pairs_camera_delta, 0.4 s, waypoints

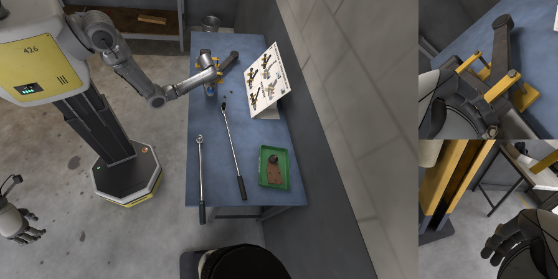R -634 317 729, -7 50 87, 60 71 -36, 43, tips 14 21 134, 25 81 135, 7 80 136, -11 81 131. L 2 -408 1310, -5 51 86, -14 85 -51, 17, tips 16 -35 133, 25 -68 134, 6 -69 134, -11 -44 70. Base. Camera 1025, 7 -50 -87

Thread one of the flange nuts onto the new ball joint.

R: position x=+1 y=-1 z=+0 rotation rx=+0.0 ry=+0.0 rz=+0.0 grip=+1 thumb thumb_x=+0 thumb_y=-1 thumb_z=+0 middle middle_x=+0 middle_y=+0 middle_z=+0 ring ring_x=+0 ring_y=+0 ring_z=+0 | L: position x=+3 y=+0 z=+1 rotation rx=+3.7 ry=-24.6 rz=-39.9 grip=+10 thumb thumb_x=-2 thumb_y=+7 thumb_z=+2 index index_x=+1 index_y=-3 index_z=+2 middle middle_x=+0 middle_y=-1 middle_z=+1 ring ring_x=+0 ring_y=+0 ring_z=+2 | base forward=+0 left=+0 turn_left=+0.0
